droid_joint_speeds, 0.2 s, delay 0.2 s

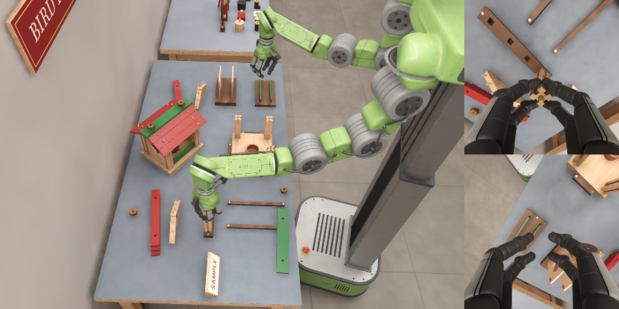R joints 10 -8 76 36 132 131 70, 528 -272 201, 0 0 -100, 60 80 0, 22, tips 18 -19 147, 18 19 146, -18 19 146, -18 -19 147. L joints 27 15 44 35 38 -116 -18, 544 430 130, 1 1 -100, -87 50 0, 0, tips 19 7 145, 18 -8 145, -18 -7 145, -18 6 145. Torso joints 823. Base. Camera 290 1022 1254, 17 -60 -78, -96 -29 1

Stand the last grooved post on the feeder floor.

[0.00, 0.00, 0.00, 0.00, 0.00, 0.00, 0.00, 0.83, 0.000, 0.000, 0.000, 0.000, 0.000, 0.000, 0.000, 0.000, 0.000, 0.000, 0.000, 0.000, -0.02, -0.08, 0.26, -0.01, 0.15, -0.26, 0.17, 1.00, 0.000, 0.000, 0.000, 0.000, 0.000, 0.000, 0.000, 0.000, 0.000, 0.000, 0.000, 0.000, 0.000, 0.000, 0.000, 0.00]
